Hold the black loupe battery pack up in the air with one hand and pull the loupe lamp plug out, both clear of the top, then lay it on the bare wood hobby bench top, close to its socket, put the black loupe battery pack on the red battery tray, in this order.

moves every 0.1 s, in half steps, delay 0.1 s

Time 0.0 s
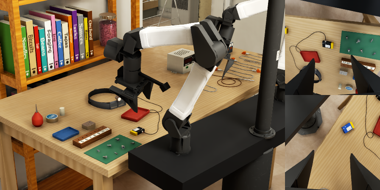C523 R568666688471594481405475519075 L498665618493593537440526425075

hold
R492500493506490502500 L498506504500510500500
R481498483514476507500 L493512510500528502500
R466496470525456514500 L487524519502552504500
R447494454539434523489 L480534531505576508500
R425488449548420531500 L473540542513596515500
R411486446556410538490 L469542550521608519500
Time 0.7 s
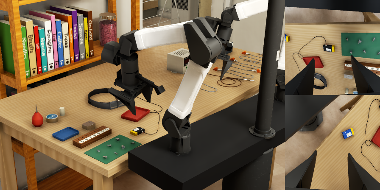C523 R566666682471594482404471500064 L498669619501593536428525436075

R403486444561406542500 L464544556527616524500
R400486441565406544491 L464548560532620526496
R398486439569406545500 L466552562536620528500
R394484439571408545491 L470556562540620531496
R386480436573410547500 L474560560544618531500
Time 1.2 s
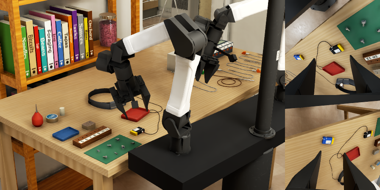C523 R553664669459591492427462443038 L494678625516590540403521490069

R380478432575412547491 L482564557544614529500
R380478430575418547500 L493566550542606525500
R382478430573424545491 L501564546541594521496
R390480435567436542500 L507558545535578512500
R398478441560446538500 L512556539526562504500
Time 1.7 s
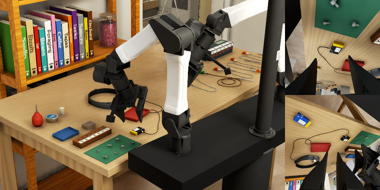C523 R537663654441581499473478406019 L491688632529585545411506546065

R405478448548460533500 L512546533516544499500
R413478452534470528500 L510532525
R426480461
hold
L501500516
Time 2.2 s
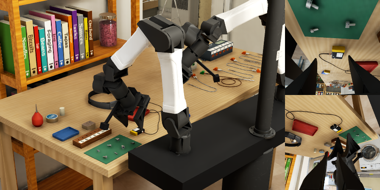C523 R525661644430571501496497400019 L492695635538582543423503563065

hold
hold
L503512516508508503500
L505530522514514507496
L508544529517520509500
